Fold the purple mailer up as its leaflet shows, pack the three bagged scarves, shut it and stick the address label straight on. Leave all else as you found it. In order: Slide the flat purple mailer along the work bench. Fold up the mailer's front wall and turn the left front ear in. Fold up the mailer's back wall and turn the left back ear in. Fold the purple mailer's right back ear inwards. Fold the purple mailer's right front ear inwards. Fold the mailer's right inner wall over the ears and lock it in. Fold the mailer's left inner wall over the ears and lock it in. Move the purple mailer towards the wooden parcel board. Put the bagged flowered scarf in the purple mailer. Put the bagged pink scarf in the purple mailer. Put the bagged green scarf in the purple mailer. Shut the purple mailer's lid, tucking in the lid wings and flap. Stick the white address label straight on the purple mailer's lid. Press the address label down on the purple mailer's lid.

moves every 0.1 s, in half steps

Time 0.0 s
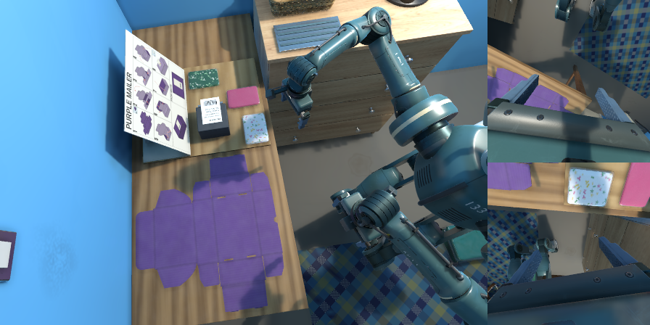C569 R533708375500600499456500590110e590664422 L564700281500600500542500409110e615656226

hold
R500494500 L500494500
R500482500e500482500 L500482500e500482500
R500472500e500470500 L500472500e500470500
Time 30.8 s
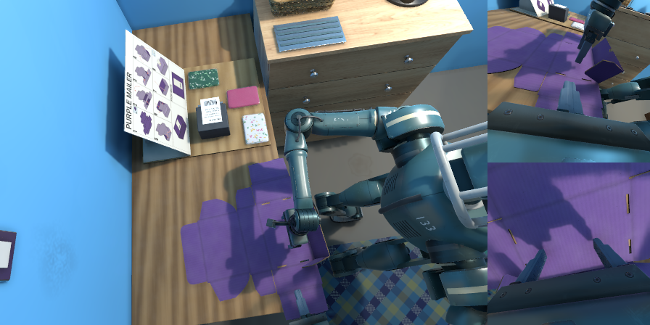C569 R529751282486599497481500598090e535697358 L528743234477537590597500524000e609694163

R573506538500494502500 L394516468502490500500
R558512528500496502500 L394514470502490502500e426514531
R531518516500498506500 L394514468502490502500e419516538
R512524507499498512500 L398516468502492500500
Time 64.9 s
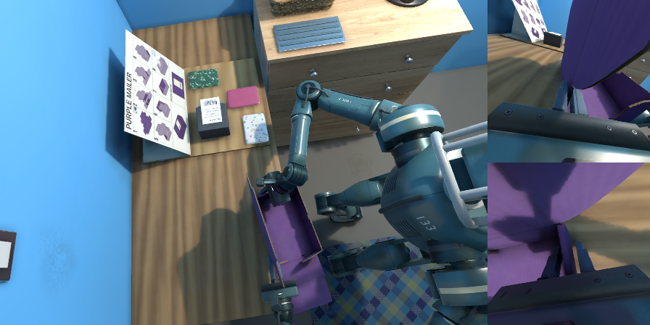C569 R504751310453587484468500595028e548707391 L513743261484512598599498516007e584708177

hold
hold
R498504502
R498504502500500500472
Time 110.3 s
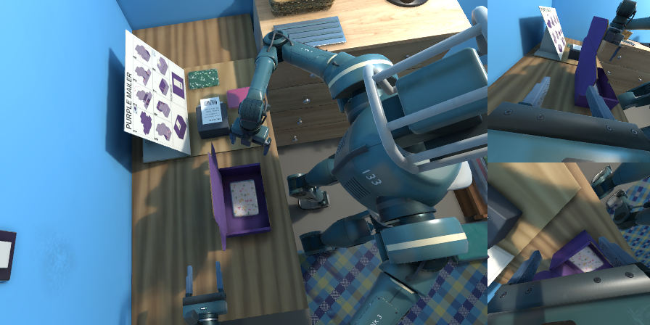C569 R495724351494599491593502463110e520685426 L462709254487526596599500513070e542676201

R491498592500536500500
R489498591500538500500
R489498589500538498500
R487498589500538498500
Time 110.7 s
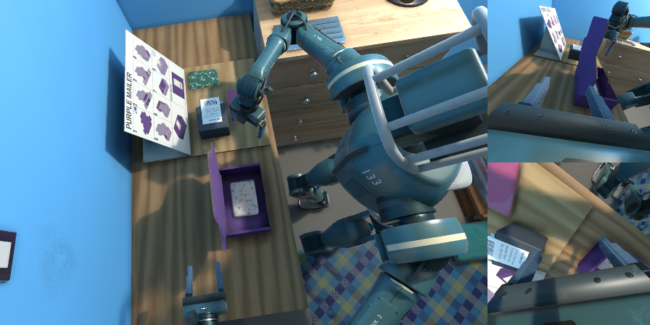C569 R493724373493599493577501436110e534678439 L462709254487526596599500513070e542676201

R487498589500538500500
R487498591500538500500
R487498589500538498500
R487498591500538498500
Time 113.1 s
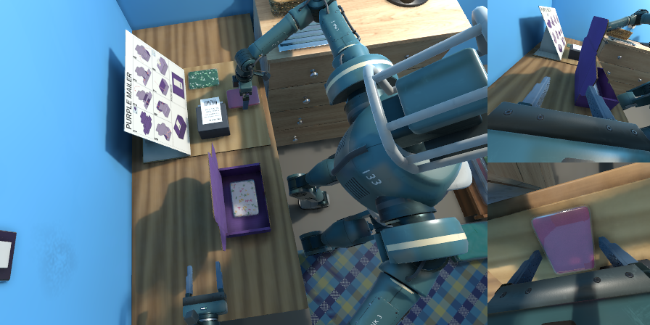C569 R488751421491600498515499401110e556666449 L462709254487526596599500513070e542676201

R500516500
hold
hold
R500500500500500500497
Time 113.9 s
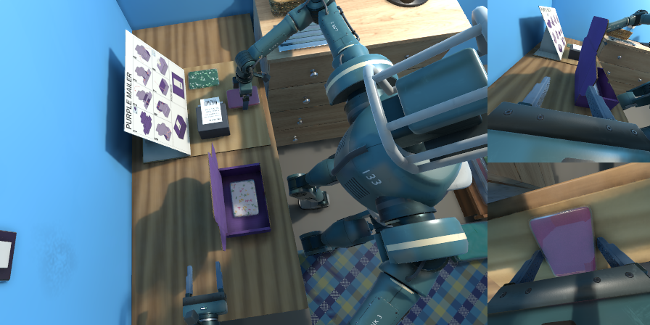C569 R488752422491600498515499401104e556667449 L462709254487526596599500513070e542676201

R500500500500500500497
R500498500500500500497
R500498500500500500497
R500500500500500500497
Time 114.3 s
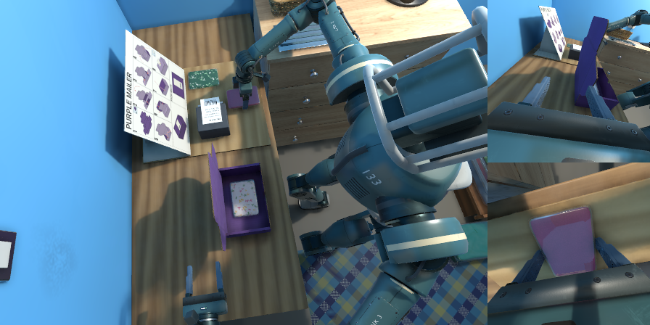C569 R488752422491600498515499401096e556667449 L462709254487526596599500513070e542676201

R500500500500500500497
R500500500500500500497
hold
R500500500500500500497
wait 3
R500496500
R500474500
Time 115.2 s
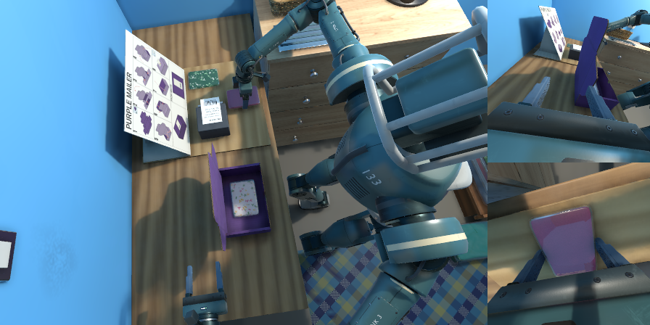C569 R488751422491600498515499401095e556667449 L462709254487526596599500513070e542676201

R500448500
R500436500
R498440500
R498462500
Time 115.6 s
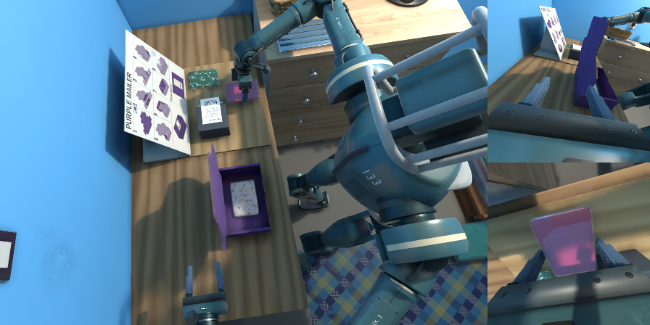C569 R488739422491600498515499401095e559662450 L462709254487526596599500513070e542676201

R500486500
hold
hold
R498474500
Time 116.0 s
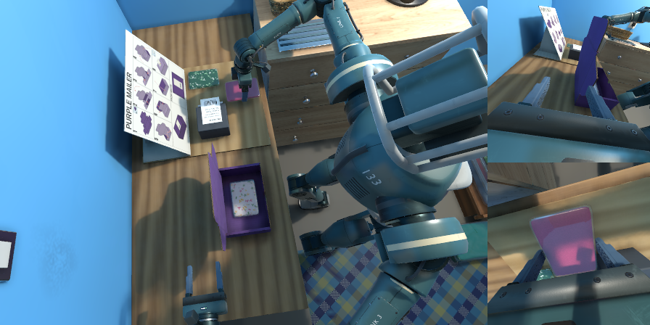C569 R488738422491600498515499401095e559662450 L462709254487526596599500513070e542676201

R494446496500498500500
R496432474500490500500
R500436450500478500500
R505460430502470500500
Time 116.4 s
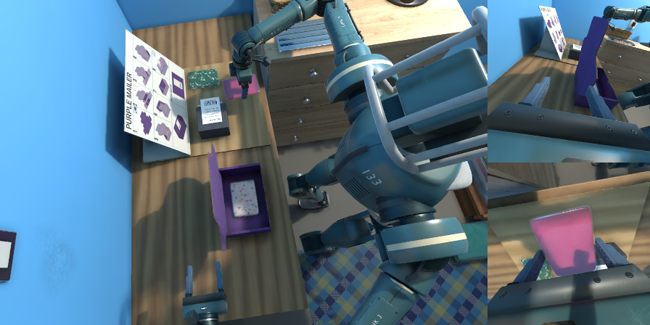C569 R487726416491600497523500403095e559661450 L462709254487526596599500513070e542676201

R508486418502466500500
R509500412500462500500
R509500410500462500500
R511500411500462500500
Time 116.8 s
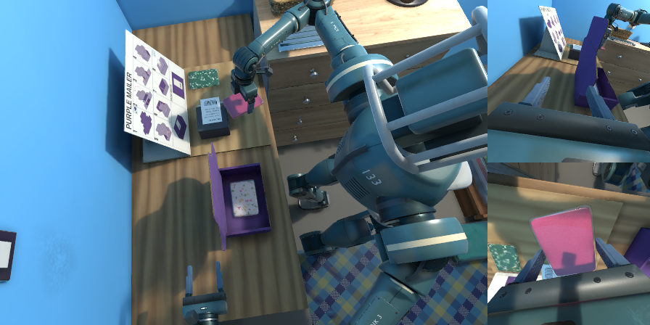C569 R490724396492600496551501414095e552668448 L462709254487526596599500513070e542676201

R511500413500462502500e453532482
R511500413500462502500e448526478
R511500413500464500500e442532472
R511502411500464500500
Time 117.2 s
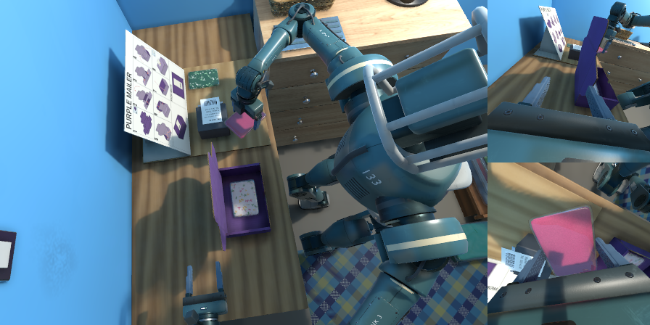C569 R492724377492600494573502431095e540675443 L462709254487526596599500513070e542676201

R513502411498462500500
R513500413498462500500
R511500413500462500500
R509500410500462502500
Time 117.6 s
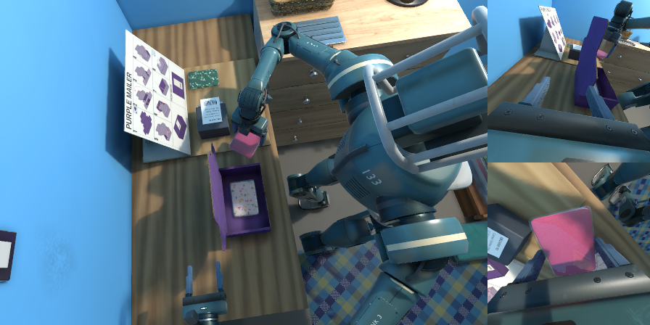C569 R495724358494600492589502455095e527683433 L462709254487526596599500513070e542676201

R507502410500464502500
R501502408500464502500
R497502406500462500500
R493502401500462500500
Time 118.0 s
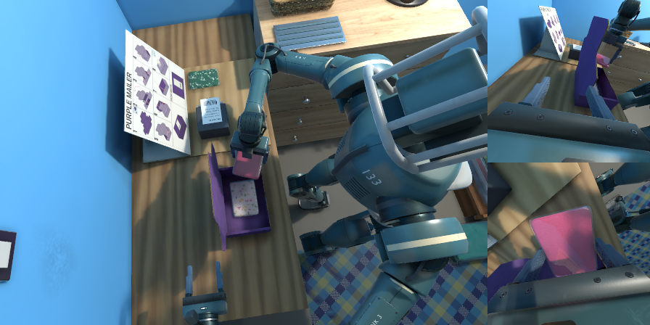C569 R495725338495599491598503481095e514688417 L462709254487526596599500513070e542676201

R490504399500462500500
R486508399500464502500
R483514402500466502500
R484536425500472502500
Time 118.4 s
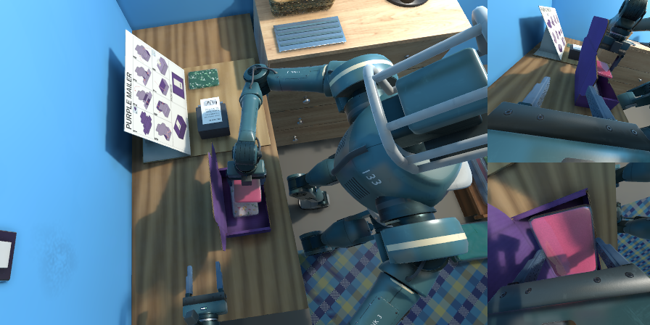C569 R492727317497600491600503507095e504690397 L462709254487526596599500513070e542676201

R484560451500482500500
R486576477500492500500
R488576493
R494560502
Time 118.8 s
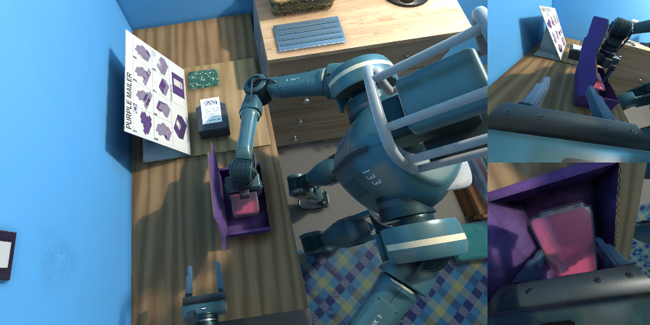C569 R489743312498600491599503513095e504695390 L462709254487526596599500513070e542676201

R498544502
R498534502
R500530500500500500508
R500516500
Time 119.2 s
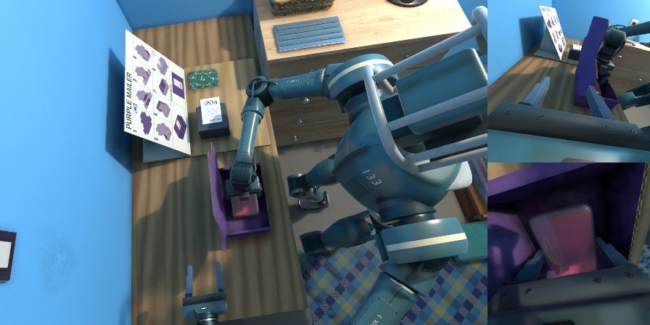C569 R489749312498600491599503513096e506698391 L462709254487526596599500513070e542676201

hold
hold
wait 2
R500496500
R500472500
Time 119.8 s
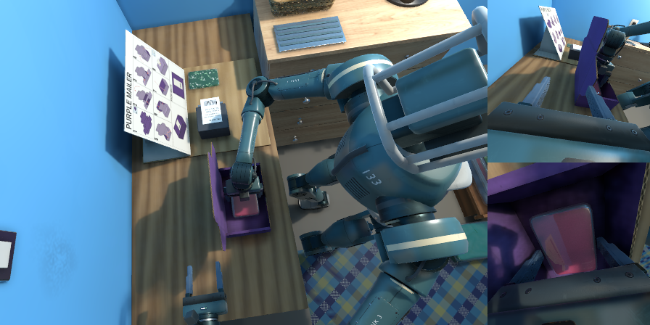C569 R489749312498600491599503513103e506699391 L462709254487526596599500513070e542676201

R500442500
R502420500
R506412504
R514416523500506500500
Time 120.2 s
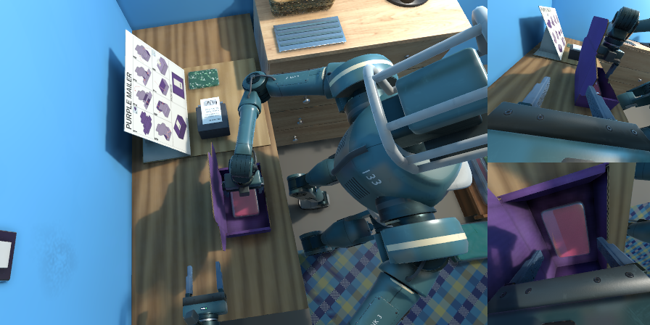C569 R490732313497600491599504513103e503692391 L462709254487526596599500513070e542676201

R523432546500512500500
R524460574500520500500
R519486594500526498500
R514498603500528498500
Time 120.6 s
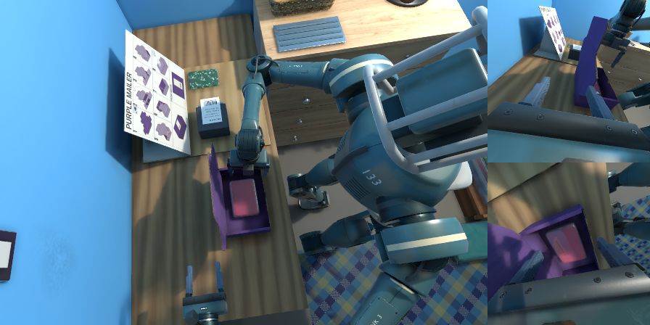C569 R494724330496599491600504497103e507689404 L462709254487526596599500513070e542676201

R510500605500530498500
R504500605500530498500
R496500606500530500500
R488500605500532500500
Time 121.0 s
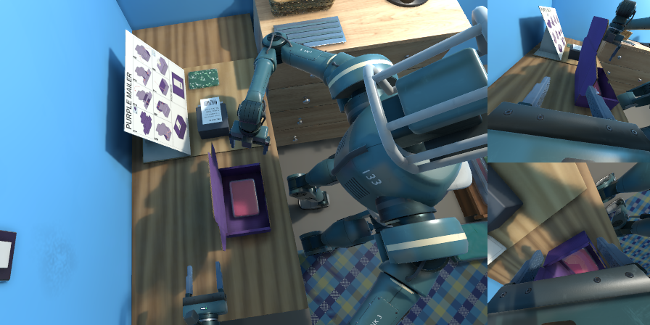C569 R494724353494599491597503474103e519685425 L462709254487526596599500513070e542676201

R480500605500532498507
R472498602500532498500
R466500600500534498500
R460500597500534500500
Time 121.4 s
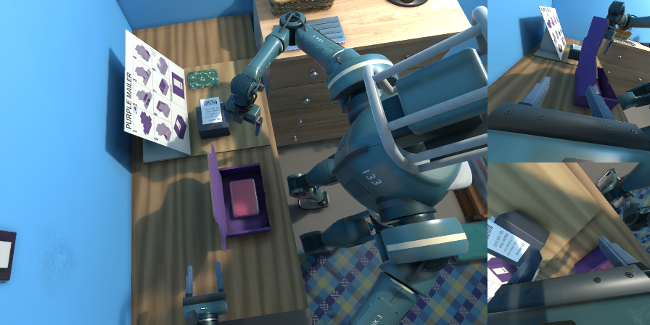C569 R488724374494599492587502451110e533679439 L462709254487526596599500513070e542676201

R455498595500534500500
R449498592500534500500
R445498592500532500500
R443498590500532500500
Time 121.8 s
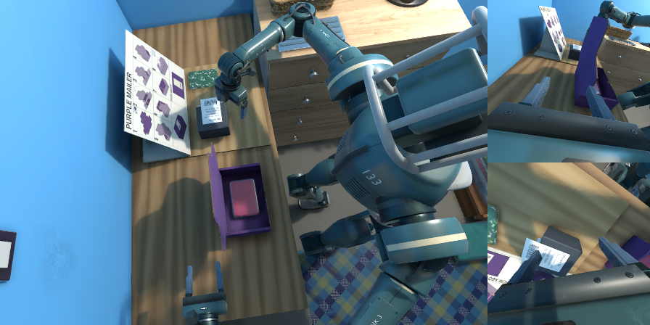C569 R477724394492599493573501431110e541674443 L462709254487526596599500513070e542676201

R443498590500534500500
R443498590502534500500
R443498590502534500500
R443498588500534500500
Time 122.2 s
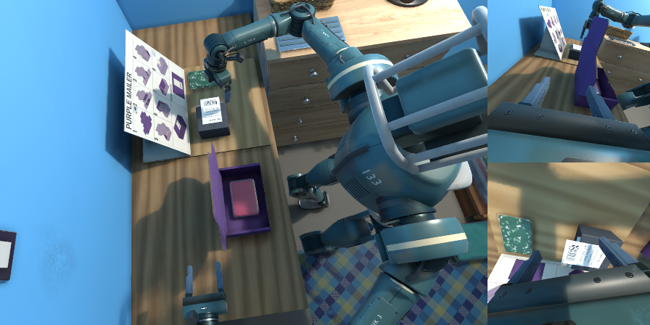C569 R465723414491600495553501415110e540674443 L462709254487526596599500513070e542676201

R443496588500534500500
R445498588500534500500
R445498588500532500500
R443498590502532500500
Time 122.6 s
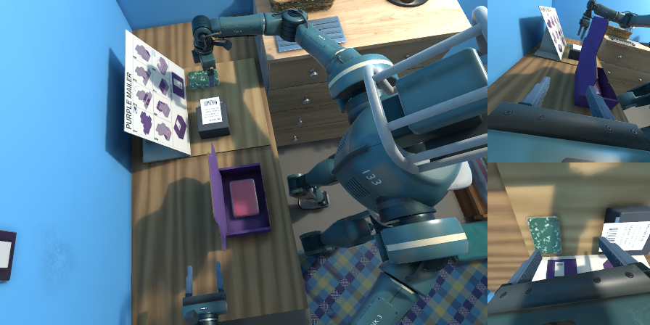C569 R453723433491600496530499405110e534676439 L462709254487526596599500513070e542676201

R443500588502532500500
R456524575502530500500
R470550558502522500500
R487562533502512500500
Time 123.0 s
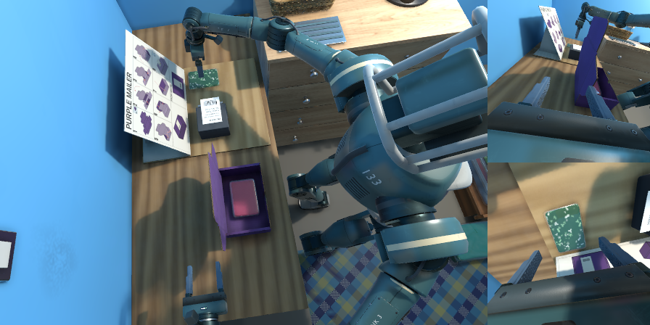C569 R445728447491600498512499401110e523677431 L462709254487526596599500513070e542676201

R499560512
R504538502
hold
hold
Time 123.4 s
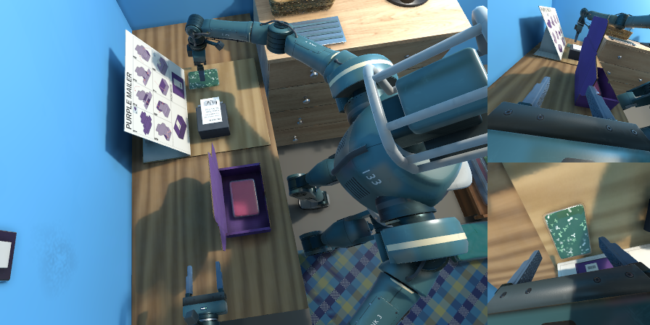C569 R445736448491600499511500401110e523679430 L462709254487526596599500513070e542676201

hold
R496522498500498500500
R494542496
R494550496500496500500
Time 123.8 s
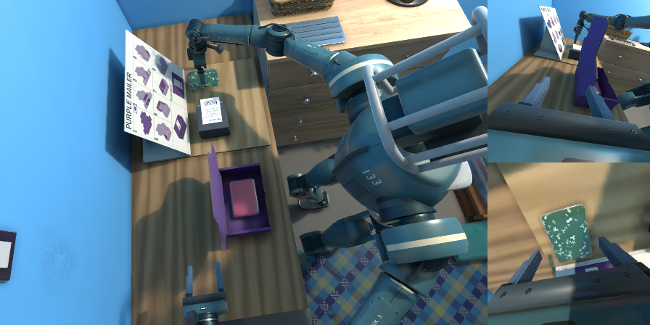C569 R444742448491600499512500401110e522681429 L462709254487526596599500513070e542676201

R496544498
R496538498500498500500
R498532500
R498528500
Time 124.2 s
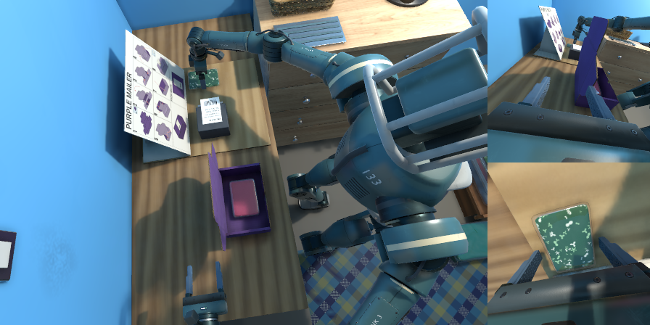C569 R443750447491600498513500401110e519684426 L462709254487526596599500513070e542676201

R500524500
R500516500
hold
hold
R500498500500500500497
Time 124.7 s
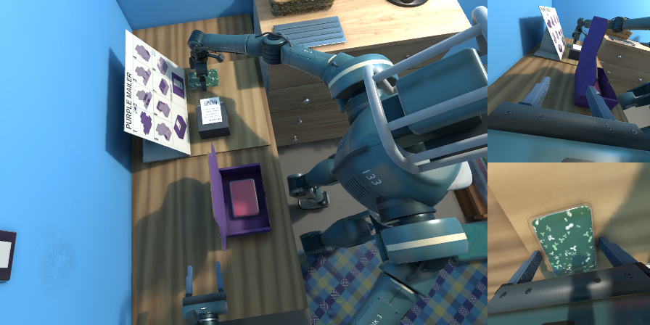C569 R443752447491600498513500401110e518685424 L462709254487526596599500513070e542676201

hold
hold
R500500500500500500497
hold
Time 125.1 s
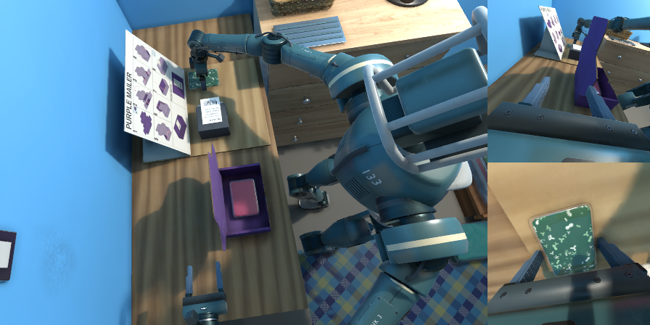C569 R443752447491600498513500401104e518685424 L462709254487526596599500513070e542676201

R500500500500500500497
hold
R500500500500500500497
hold
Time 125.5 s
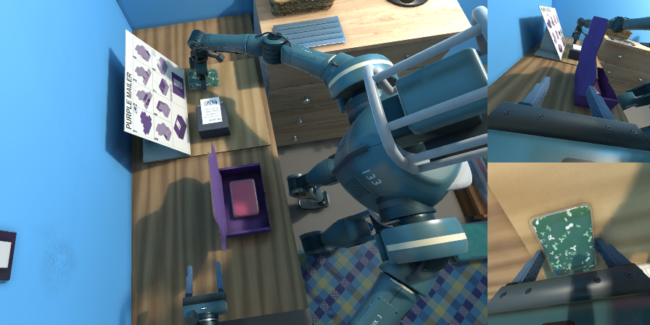C569 R443752447491600498513500401098e518685424 L462709254487526596599500513070e542676201

R500500500500500500497
hold
R500500500500500500497
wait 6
R500496500
R500474500
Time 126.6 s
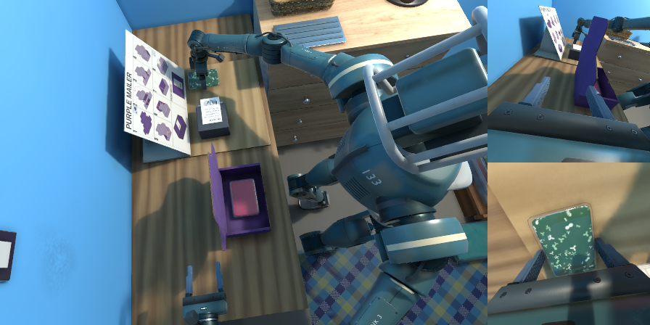C569 R443752447491600498513500401095e519685424 L462709254487526596599500513070e542676201

R500448500
R500436500
R500438500
R500462500
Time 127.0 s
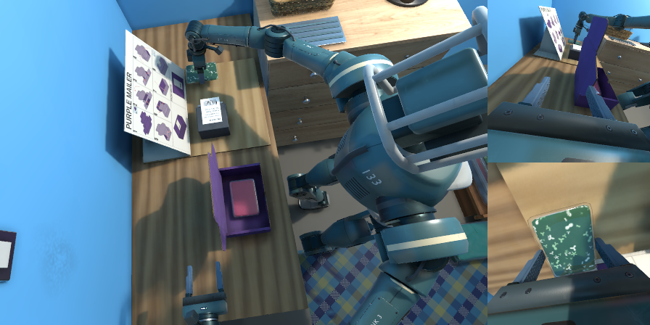C569 R443740447491600499513500401095e521681428 L462709254487526596599500513070e542676201

hold
hold
hold
R496472500
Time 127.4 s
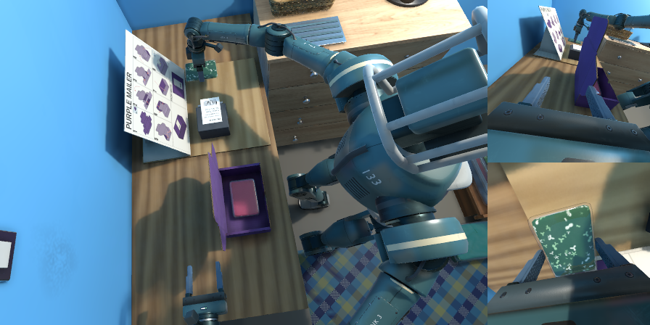C569 R443738447491600498513500401095e521680429 L462709254487526596599500513070e542676201

R496442494500498500500
R510428473500490500500
R528438450500482500500
R544462427500474500500
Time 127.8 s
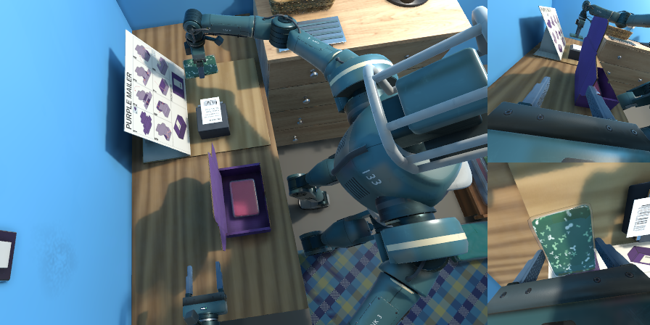C569 R447724440491600498522500403095e525676433 L462709254487526596599500513070e542676201

R555488412500468500500
R561500404500464500500
R561502404500464500500
R561502404498464500500
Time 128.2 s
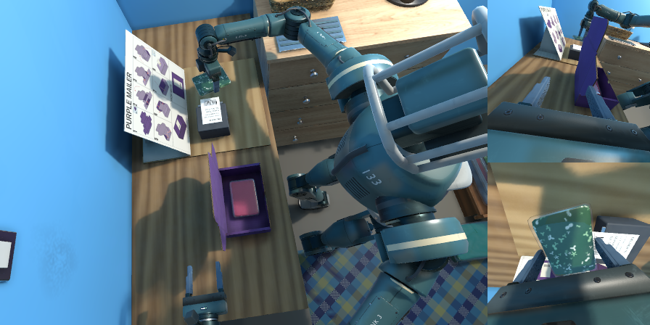C569 R458724423491600497544502410095e536676441 L462709254487526596599500513070e542676201

R561502404498464500500
R561502404500464500500
R559502404500466500500
R560502402498466498500
